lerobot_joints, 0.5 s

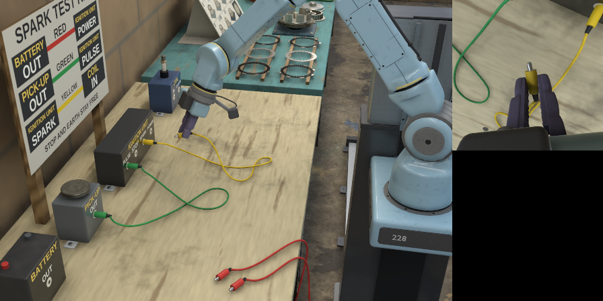R joints 104 32 13 105 16 28 -66, 72 -563 960, 26 -36 -90, -82 -57 0, 12. Torso joints 504. Base. Camera 1264 -220 1619, -85 -17 -50, -20 98 -1
{"j1.pos": 103.9, "j2.pos": 32.1, "j3.pos": 13.1, "j4.pos": 105.2, "j5.pos": 16.2, "j6.pos": 28.3, "j7.pos": -65.9, "grip.pos": 16, "t1.pos": 504.0, "forward.pos": 0.0, "left.pos": 0.0, "turn_left.pos": 0.0}

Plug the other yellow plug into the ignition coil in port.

{"j1.pos": 111.5, "j2.pos": 34.0, "j3.pos": 7.4, "j4.pos": 98.9, "j5.pos": 16.4, "j6.pos": 32.5, "j7.pos": -64.9, "grip.pos": 0, "t1.pos": 504.0, "forward.pos": -0.1, "left.pos": 0.0, "turn_left.pos": 0.0}
